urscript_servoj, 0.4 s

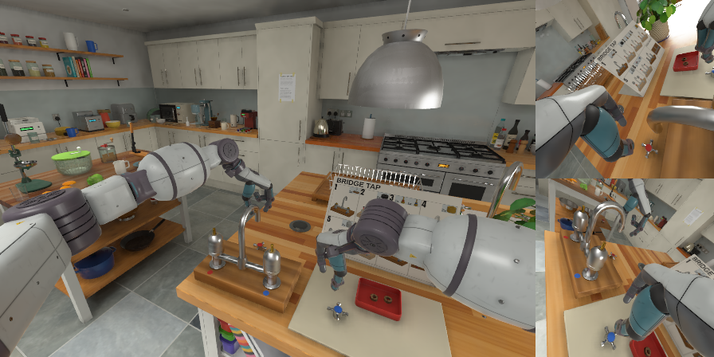R joints 97 31 -86 107 -122 63 -138, 682 78 141, 1 0 -100, 78 63 0, 23, tips 21 27 154, 23 88 154, 9 54 93. L joints 96 51 -73 69 99 -64 -33, 860 367 186, 0 0 -100, -69 72 0, 17, tips 22 -32 152, 23 -84 154, 9 -54 91. Torso joints 525. Base. Head 23 22. Camera 166 36 618, 85 36 -38, 39 -92 0
servoj([1.6945, 0.5472, -1.4937, 1.8754, -2.1223, 1.1015, -2.4068]) # right
rq_move(205) # right
set_thumb([0.021, 0.027, 0.154]) # right
set_index([0.023, 0.088, 0.154]) # right
set_middle([0.009, 0.054, 0.093]) # right
servoj([1.6691, 0.8821, -1.2693, 1.2047, 1.7362, -1.1200, -0.5683]) # left
rq_move(219) # left
set_thumb([0.022, -0.032, 0.152]) # left
set_index([0.023, -0.084, 0.154]) # left
set_middle([0.009, -0.054, 0.091]) # left
set_torso([0.525])
set_base([0.000, 0.000, 0.0000])
set_head([0.4022, 0.3857])

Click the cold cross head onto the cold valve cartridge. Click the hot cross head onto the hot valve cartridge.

servoj([1.6719, 0.6183, -1.4989, 1.8880, -2.0776, 1.0266, -2.5312]) # right
set_thumb([0.021, 0.028, 0.154]) # right
set_index([0.023, 0.089, 0.155]) # right
servoj([1.5855, 0.8799, -1.2712, 1.2004, 1.7273, -1.0387, -0.6031]) # left
rq_move(206) # left
set_thumb([0.021, -0.027, 0.153]) # left
set_index([0.022, -0.088, 0.155]) # left
set_middle([0.009, -0.054, 0.093]) # left
set_base([0.000, 0.000, -0.0001])
set_head([0.3995, 0.3861])
